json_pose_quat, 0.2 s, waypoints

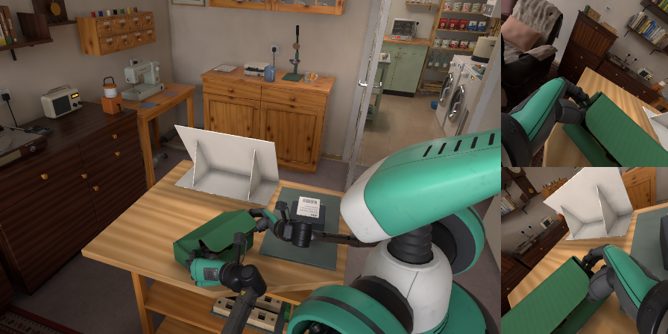R 547 -75 91, 71 56 -43, 62 -79 0, 34, tips 14 22 123, 23 73 124, 6 69 123, -10 40 65, -21 39 58. L 534 110 94, 77 -48 -42, -53 -85 0, 3, tips 18 -41 124, 24 -61 127, 6 -58 126, -10 -43 56, -22 -42 50. Base. Camera -40 539 791, 59 -64 -49, -72 -69 3
{"right": {"position": [0.547, -0.075, 0.091], "rotation": [0.175, -0.800, -0.275, -0.504], "gripper": 0.034, "thumb": [0.014, 0.022, 0.123], "index": [0.023, 0.073, 0.124], "middle": [0.006, 0.069, 0.123], "ring": [-0.010, 0.040, 0.065], "little": [-0.021, 0.039, 0.058]}, "left": {"position": [0.534, 0.110, 0.094], "rotation": [0.148, 0.810, -0.233, 0.517], "gripper": 0.003, "thumb": [0.018, -0.041, 0.124], "index": [0.024, -0.061, 0.127], "middle": [0.006, -0.058, 0.126], "ring": [-0.010, -0.043, 0.056], "little": [-0.022, -0.042, 0.050]}, "base": [0.000, 0.000, 0.000]}

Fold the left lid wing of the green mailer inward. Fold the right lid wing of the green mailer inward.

{"right": {"position": [0.547, -0.074, 0.088], "rotation": [0.175, -0.803, -0.275, -0.500], "gripper": 0.022, "thumb": [0.015, 0.031, 0.123], "index": [0.023, 0.068, 0.124], "middle": [0.006, 0.067, 0.124], "ring": [-0.010, 0.040, 0.064], "little": [-0.021, 0.039, 0.057]}, "left": {"position": [0.534, 0.107, 0.090], "rotation": [0.155, 0.811, -0.240, 0.510], "gripper": 0.000, "thumb": [0.019, -0.064, 0.113], "index": [0.021, -0.045, 0.122], "middle": [0.005, -0.047, 0.121], "ring": [-0.010, -0.044, 0.055]}}
